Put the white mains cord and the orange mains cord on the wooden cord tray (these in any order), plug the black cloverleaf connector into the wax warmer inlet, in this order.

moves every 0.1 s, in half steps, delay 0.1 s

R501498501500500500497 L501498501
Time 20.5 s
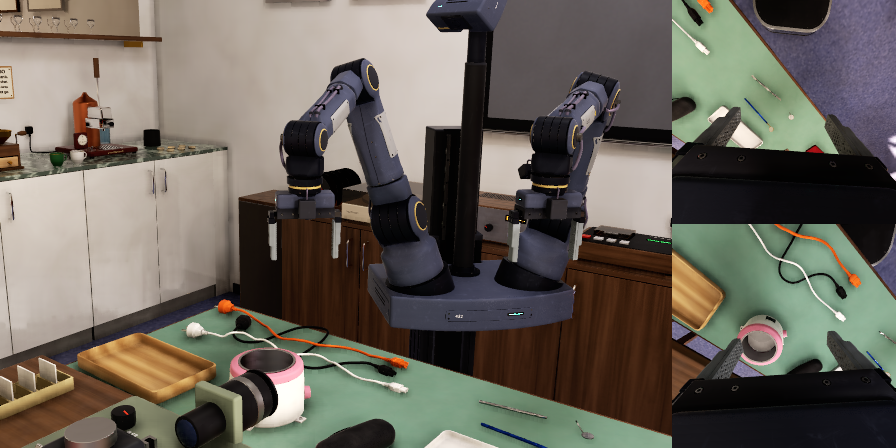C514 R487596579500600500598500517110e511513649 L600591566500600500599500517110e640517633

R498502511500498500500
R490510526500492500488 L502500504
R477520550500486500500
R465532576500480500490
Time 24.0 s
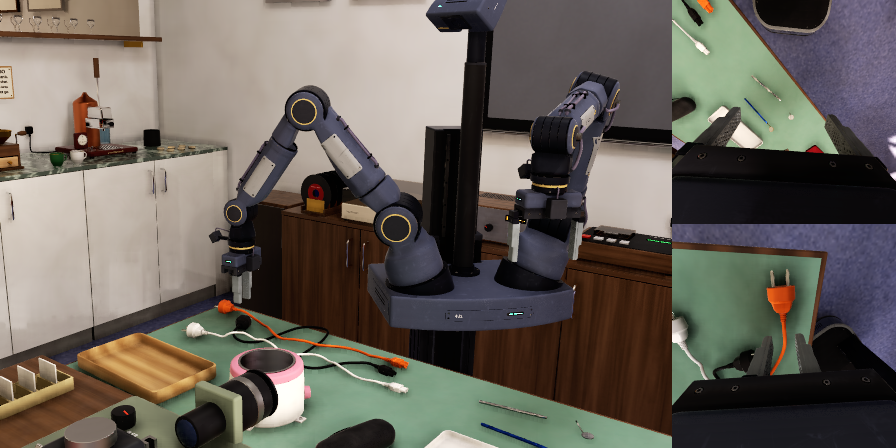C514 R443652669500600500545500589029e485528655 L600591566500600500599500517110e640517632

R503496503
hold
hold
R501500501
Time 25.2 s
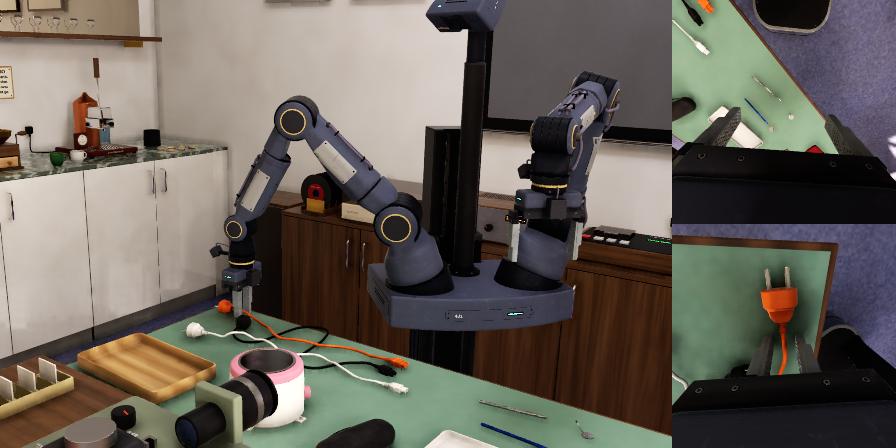C514 R443662669500600500547500588029e478535657 L600591566500600500599500517110e640517632

hold
R501500501500500500472
hold
hold
hold
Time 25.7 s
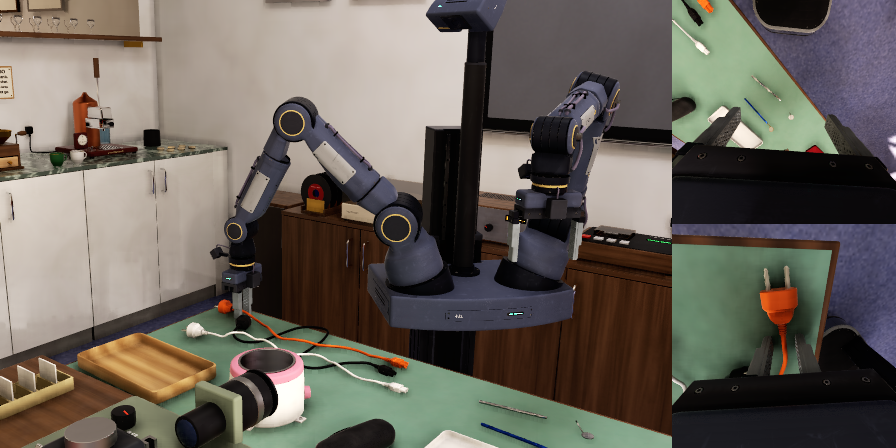C514 R443663669500600500547500588029e478535657 L600591566500600500599500517110e640517632

hold
hold
hold
hold
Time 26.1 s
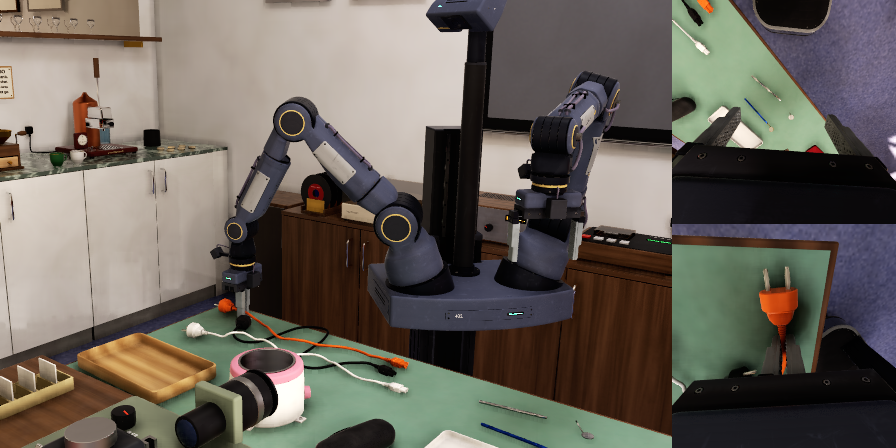C514 R443663669500600500547500588005e478535657 L600591566500600500599500517110e640517632

hold
hold
R501482496497506503500
R499458492495514509500
R498426487492522515500
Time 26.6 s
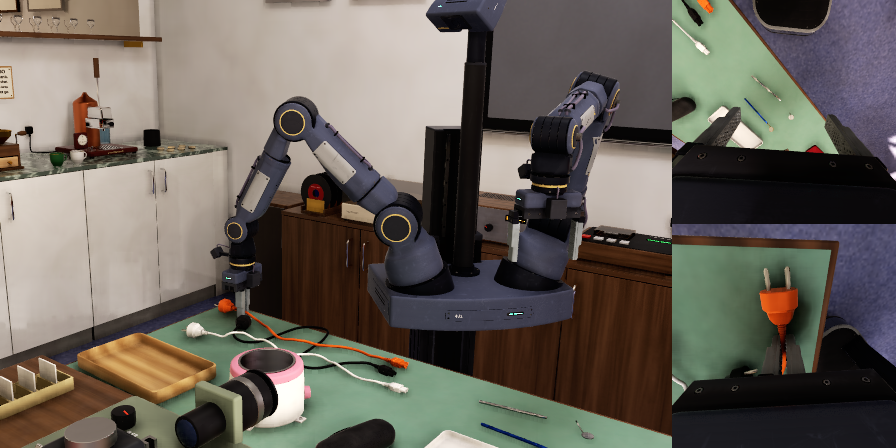C514 R443661668499600499549501587005e479534657 L600591566500600500599500517110e640517632

R497404482490526518500
R497396482490524518500
R495394482488520516500
R493386481488518519500
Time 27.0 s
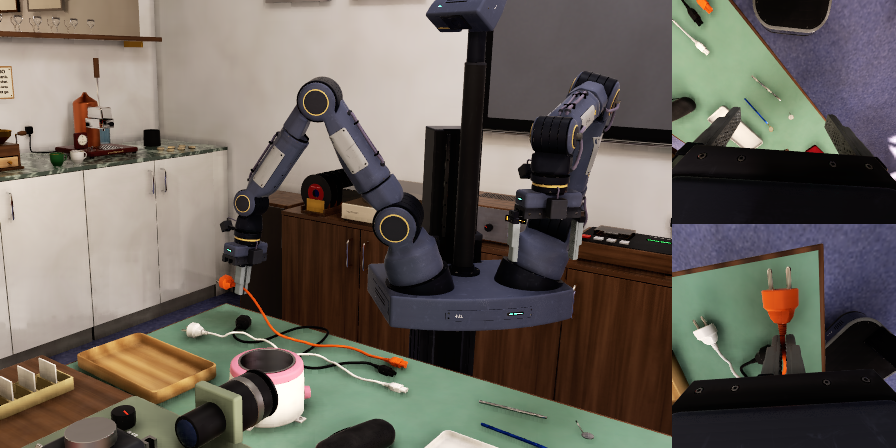C514 R442640664485599494563515576005e499519652 L600591566500600500599500517110e640517632

R493376481487516521500
R493370481487512521500e602466475
R492368479488506519500e598474488
R490368478490500520500e590480495
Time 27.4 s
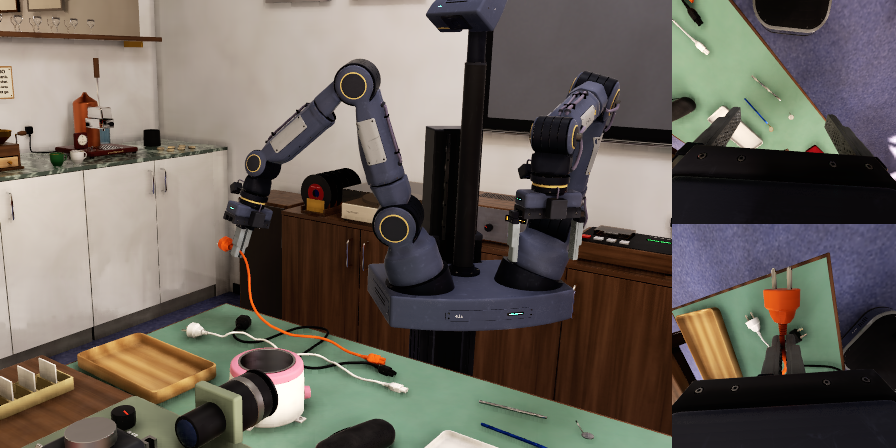C514 R440613659469594487567532567005e521511647 L600591566500600500599500517110e640518632

R491372484490498520500e579486501
R490374481490494520500e570492506
R492382479491490519500
R490390481491488516500
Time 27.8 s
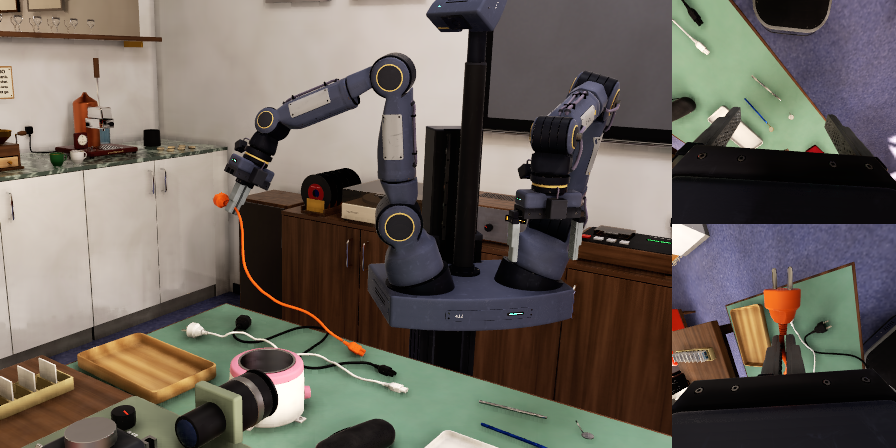C514 R438585654455587480560546566005e537508648 L600591566500600500599500517110e640517632

R490392481491488516500
R493400481493488517500e527500503
R493408481493488517500e520502502
R493416481492490515500e514502505
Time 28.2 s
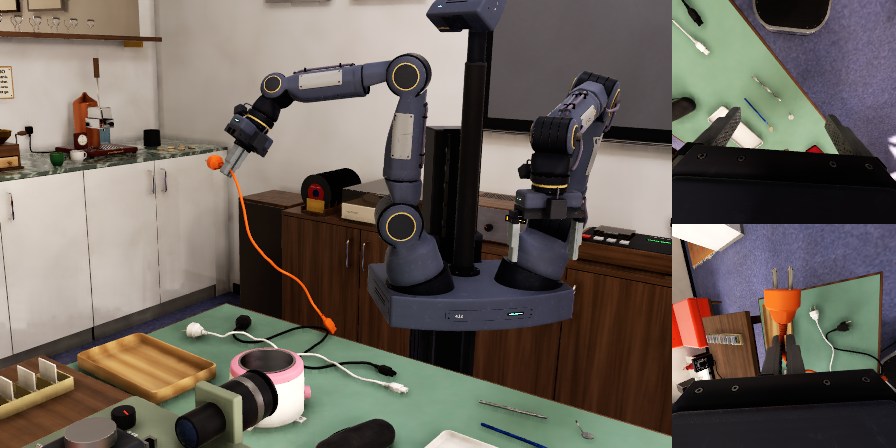C514 R436563650447580471547556568005e543508649 L600591566500600500599500517110e640517632

R492420479492490515500e509500508
R490426478492490515500e503498508
R486434480491492513500e496500507
R480440477491492513500e489500506
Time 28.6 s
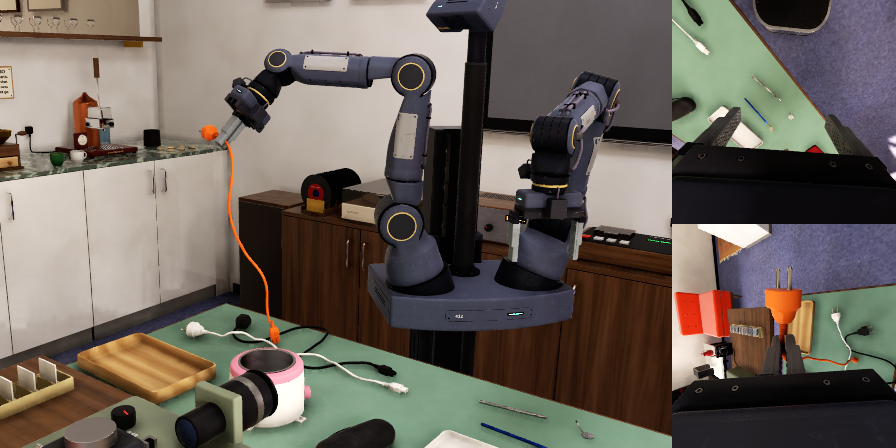C514 R434548645442573464537563568005e544508650 L600591566500600500599500517110e640517632

R473448476492492512500
R466452475492492512500
R462460474492492512500
R456468474492494512500
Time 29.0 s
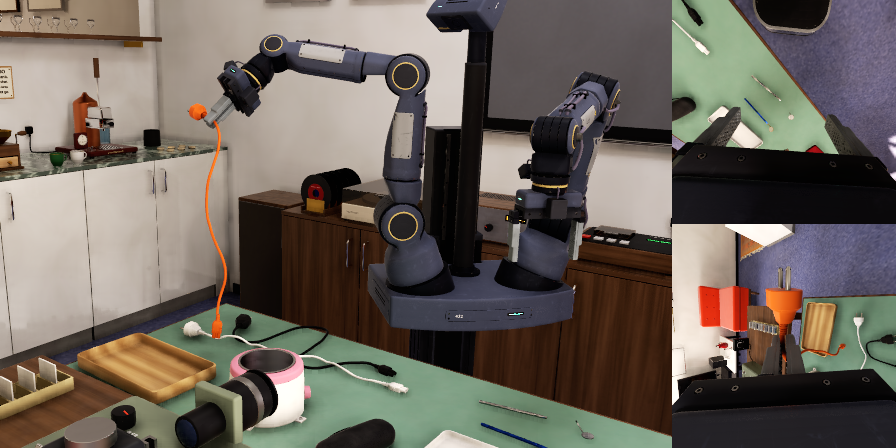C514 R427535639438565455526571566005e538508652 L600591566500600500599500517110e640518632

R450474472492494512500
R441478470491494510500
R437484471491496510500
R433490470491496510500
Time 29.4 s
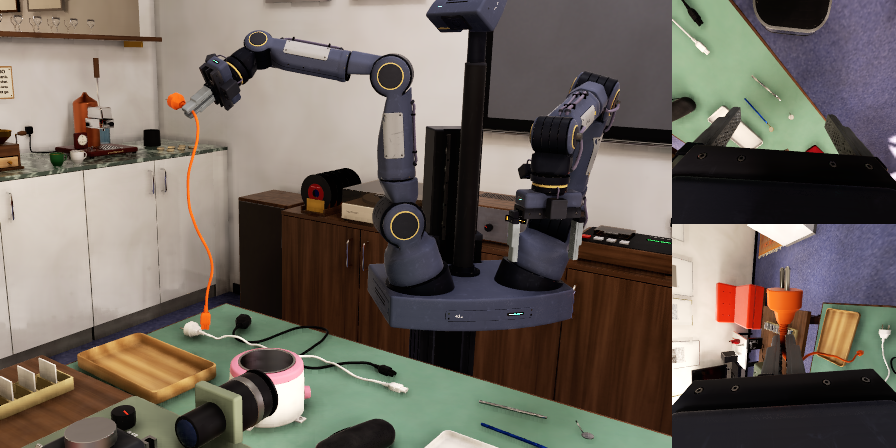C514 R415530632436557449517576563005e527509652 L600591566500600500599500517110e640518632

R430492470491494510500
R429494472492494509500
R432496472492496509500
R432496472491496510500
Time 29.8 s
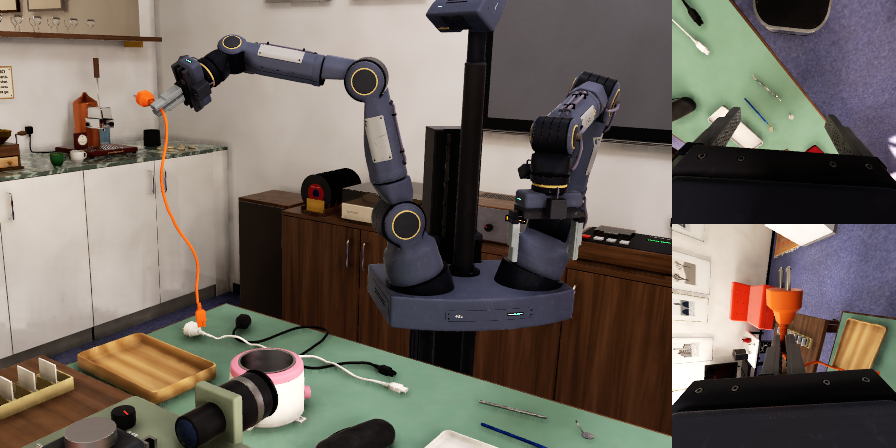C514 R401529626435551444510580560005e516512650 L600591566500600500599500517110e640517632

R433494473491496510500
R436494475492498509500e436530494
R439496475492498506500e438532498
R446496479492498506500
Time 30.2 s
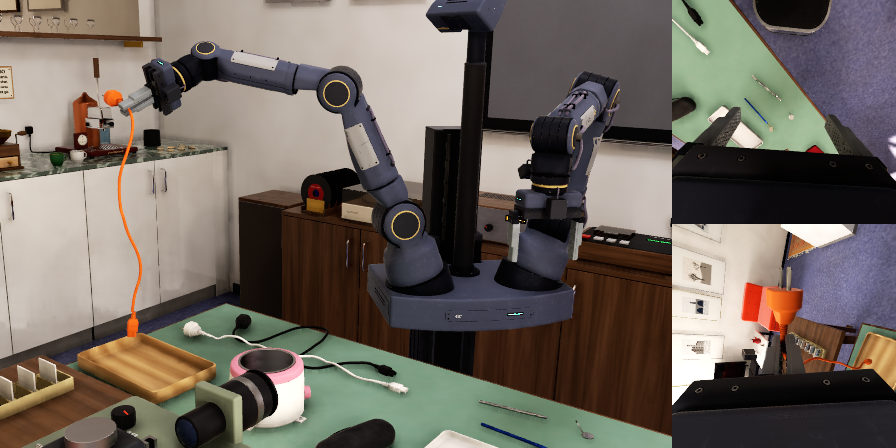C514 R386529619434543439503583555005e501518647 L600591566500600500599500517110e640518632

R456496480493496507500
R462496485495498506500
R468496488496498504500
R475496492496498504500
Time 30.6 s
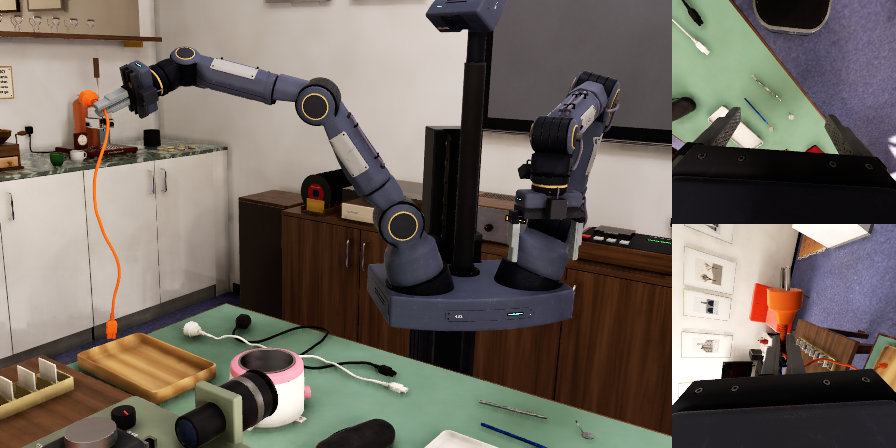C514 R375529615433538436499586551005e490524646 L600591566500600500599500517110e640517632

R483498495
R490496496
R496496499499500501500
hold
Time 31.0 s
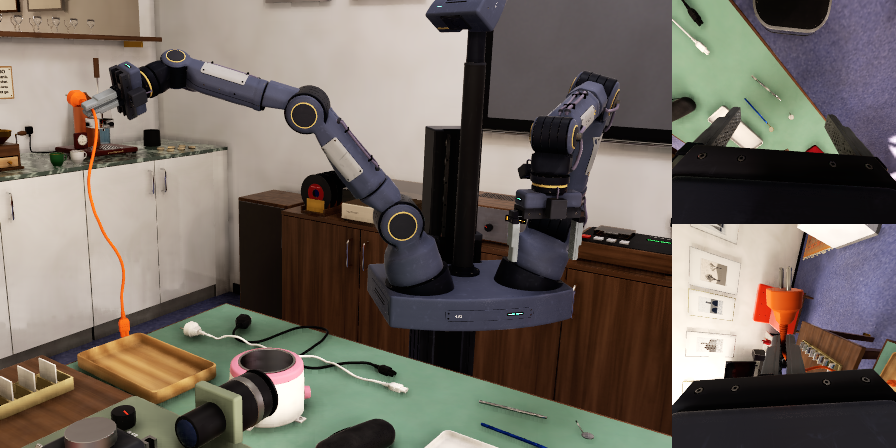C514 R370528612433535435497587550005e485529646 L600591566500600500599500517110e640517632

hold
hold
hold
hold
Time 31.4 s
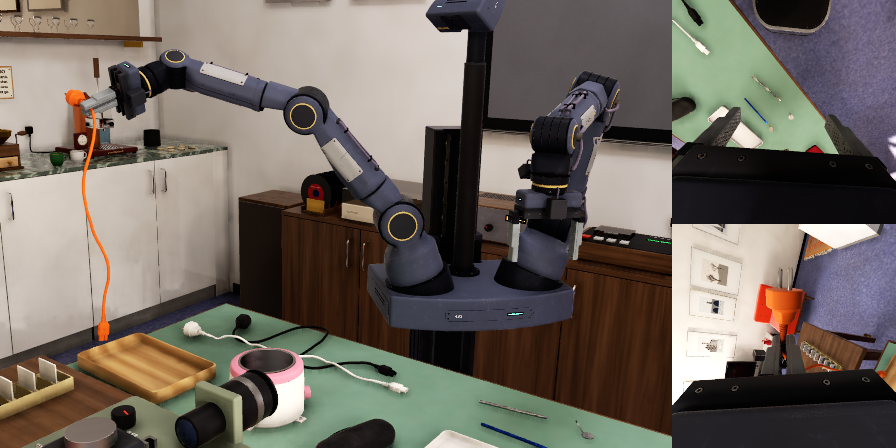C514 R370528612433535434497587550005e485529646 L600591566500600500599500517110e640517632

hold
hold
R502496504
hold
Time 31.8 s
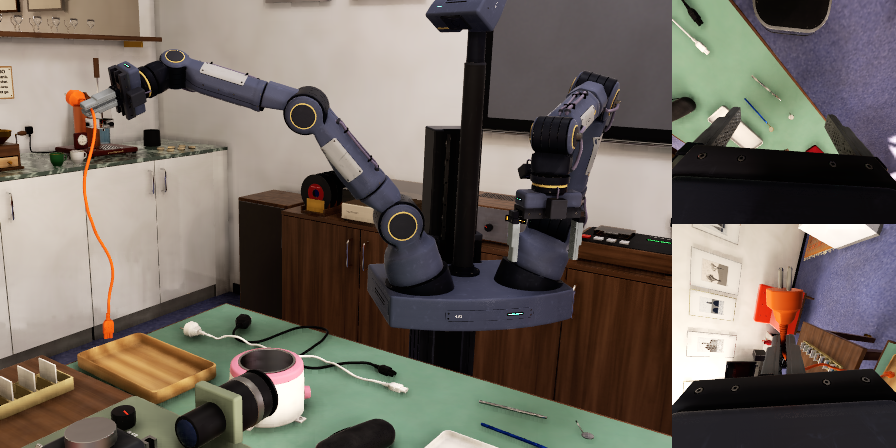C514 R370528612433535434497587550005e484529646 L600591566500600500599500517110e640517632

hold
R503498503
hold
hold
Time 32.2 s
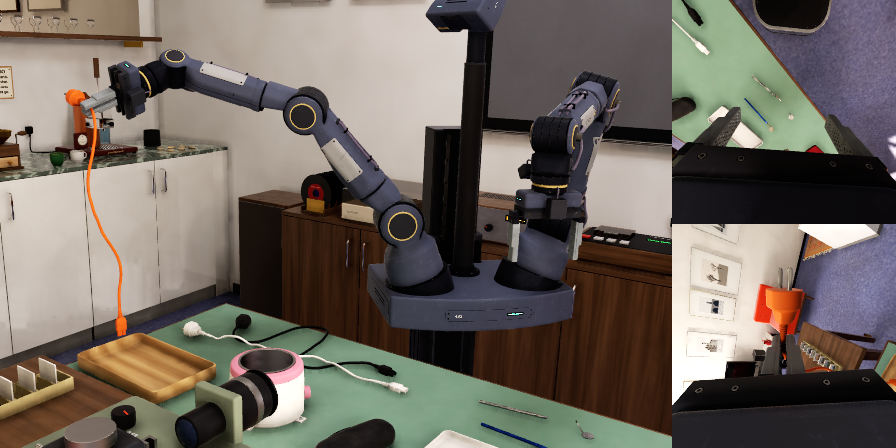C514 R370528613433535434497587550005e484529646 L600591566500600500599500517110e640517632

hold
hold
hold
hold
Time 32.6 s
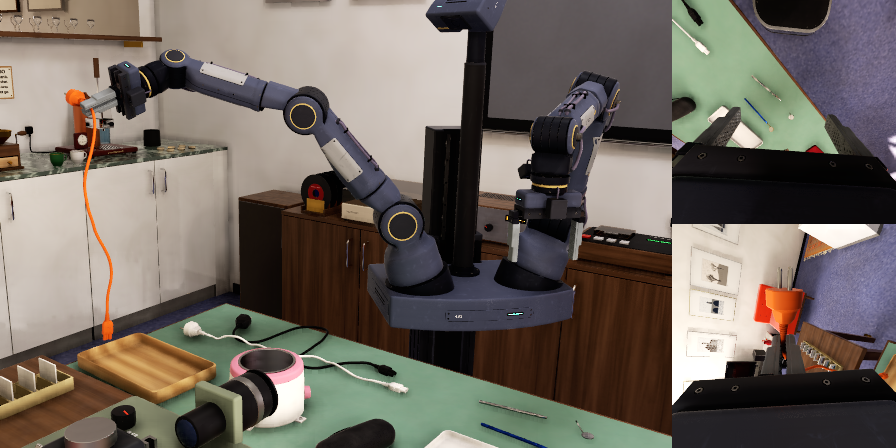C514 R370528613433535434497587550005e485529646 L600591566500600500599500517110e640517632

hold
hold
hold
hold
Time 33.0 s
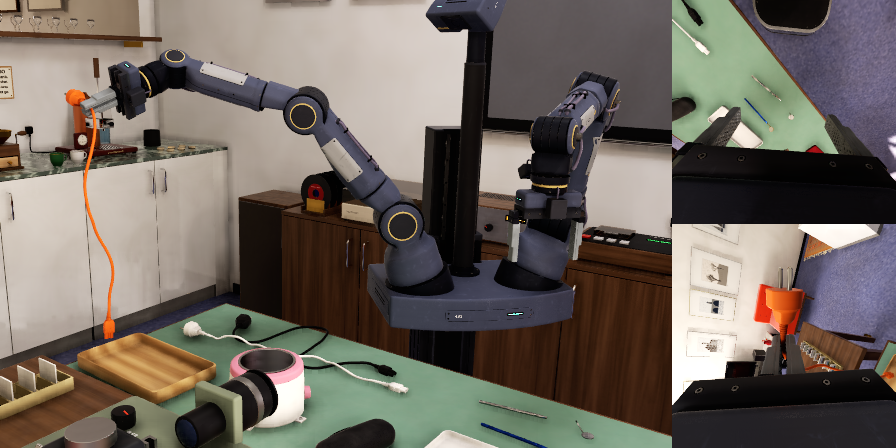C514 R370528613433535434497587550005e485529646 L600591566500600500599500517110e640517632

hold
hold
hold
hold
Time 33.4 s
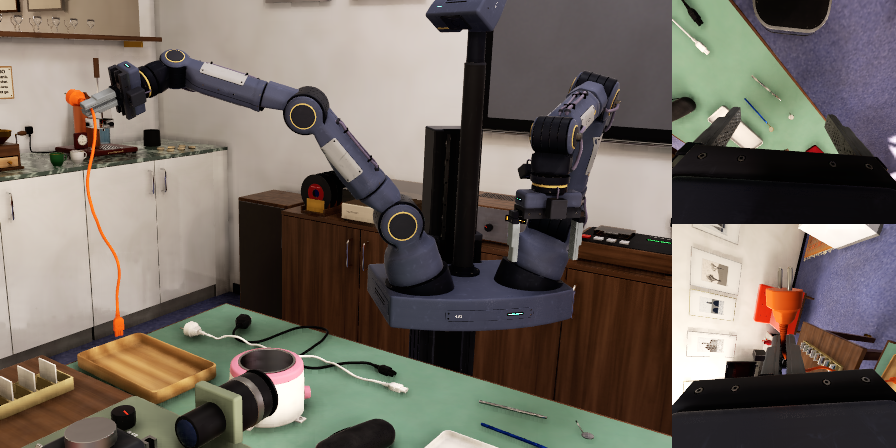C514 R370528613433535434497587550005e485529646 L600591566500600500599500517110e640517632

hold
hold
hold
hold
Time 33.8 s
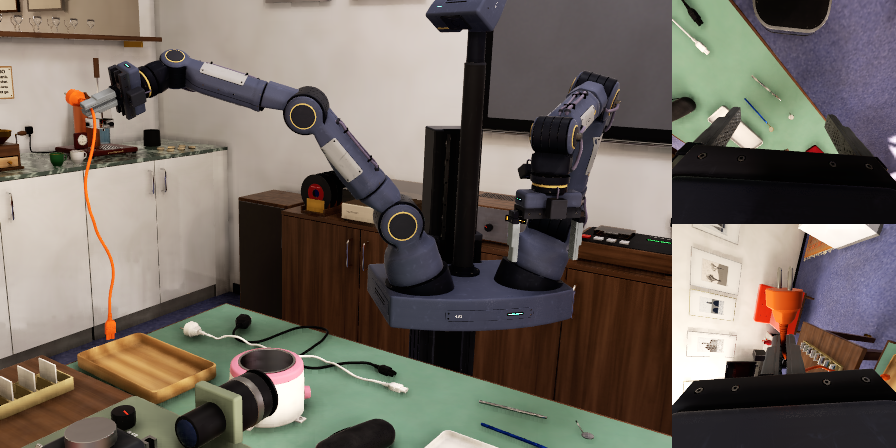C514 R370528613433535434497587550005e485529646 L600591566500600500599500517110e640517632

hold
hold
hold
hold
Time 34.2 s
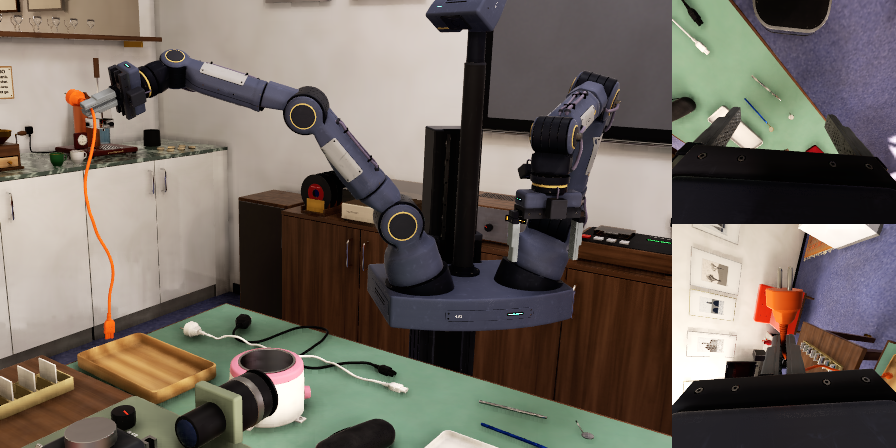C514 R370528613433535434497587550005e485529646 L600591566500600500599500517110e640517632

hold
hold
hold
hold
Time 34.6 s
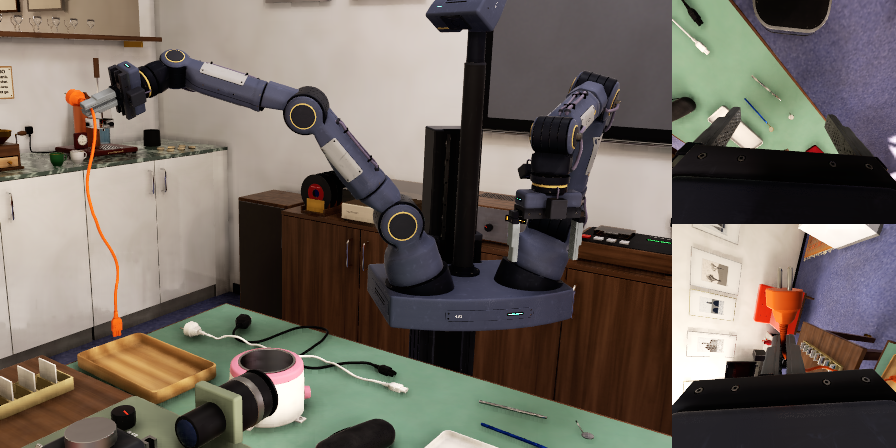C514 R370528613433535434497587550005e485529646 L600591566500600500599500517110e640517632

hold
hold
hold
hold
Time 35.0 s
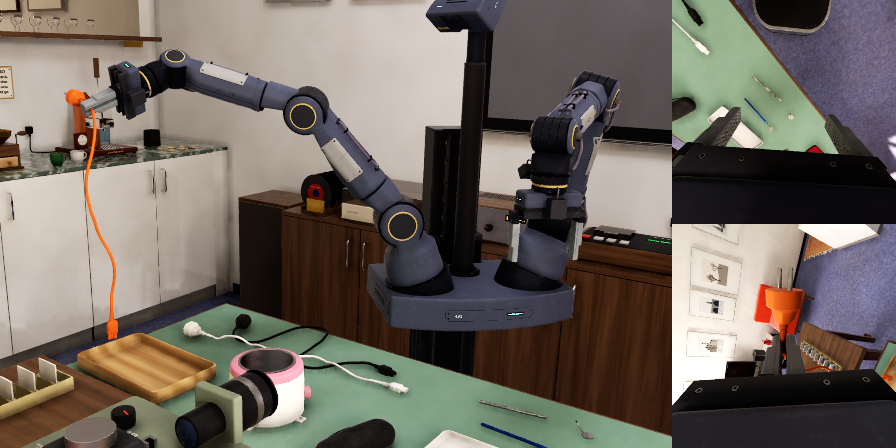C514 R370528613433535434497587550005e485529646 L600591566500600500599500517110e640517632

hold
hold
hold
hold
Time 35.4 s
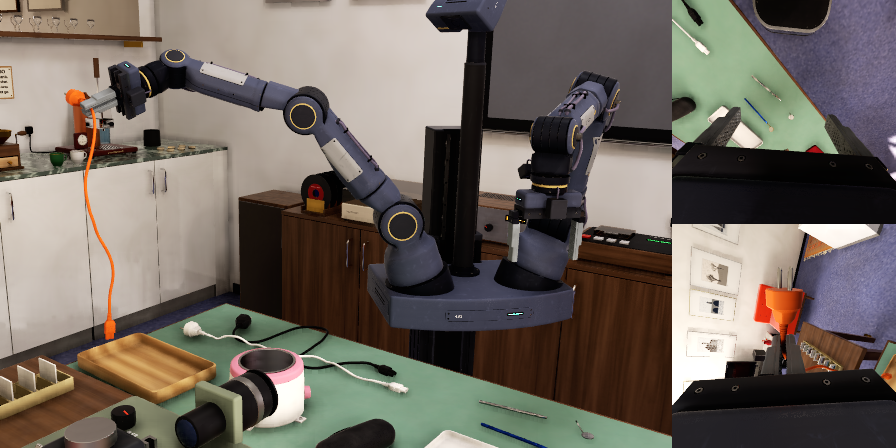C514 R370528613433535434497587550005e485529646 L600591566500600500599500517110e640517632

hold
hold
hold
hold
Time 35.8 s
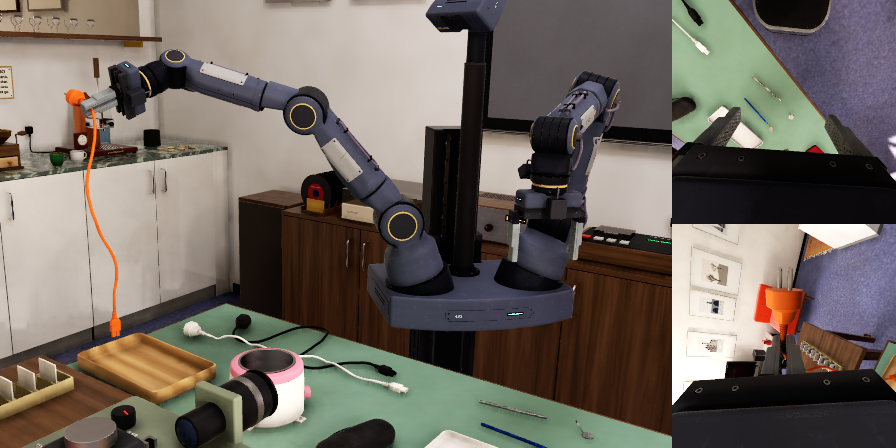C514 R370528613433535434497587550005e485529646 L600591566500600500599500517110e640517632

hold
hold
hold
hold
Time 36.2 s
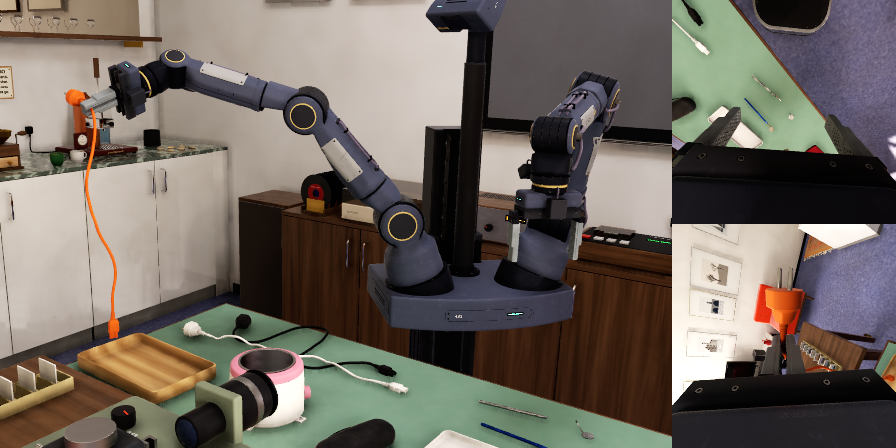C514 R370528613433535434497587550005e485529646 L600591566500600500599500517110e640517632

hold
hold
hold
hold
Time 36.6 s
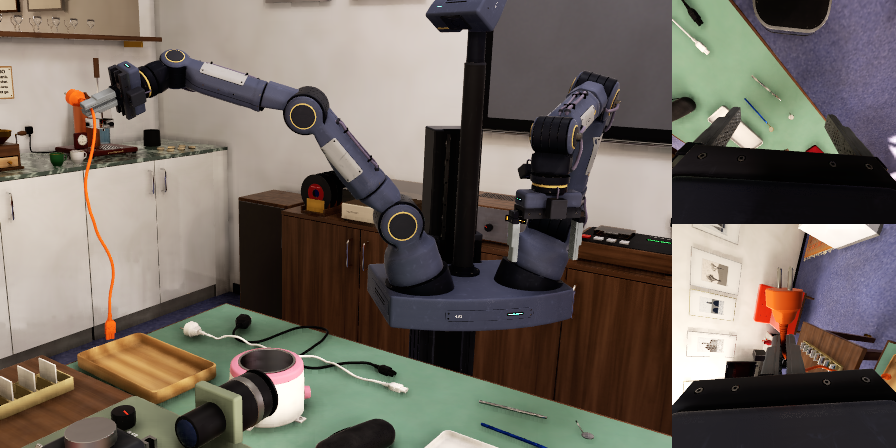C514 R370528613433535434497587550005e485529646 L600591566500600500599500517110e640517632

hold
hold
hold
hold
